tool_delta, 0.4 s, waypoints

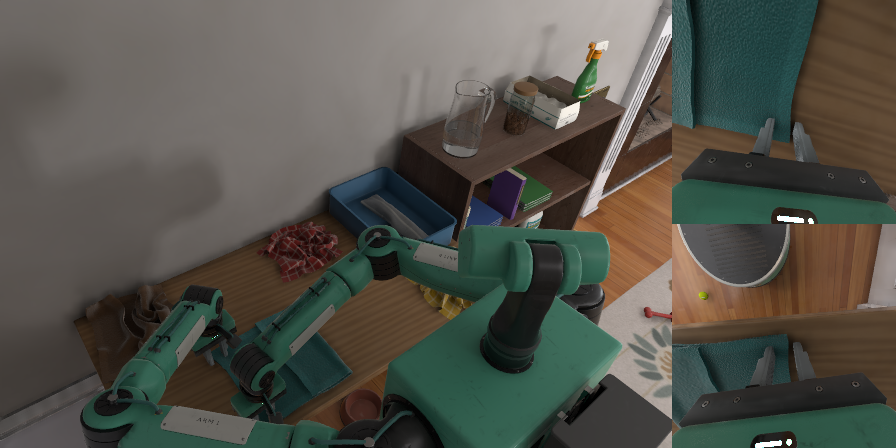R -119 1144 635, 4 100 4, -75 5 -65, 28. L -248 1144 797, 5 100 4, -76 6 -64, 28. Base. Camera 1158, 3 66 75, 100 -4 0

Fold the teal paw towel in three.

R500497502500500500492 L501498503499501500490 B500500500
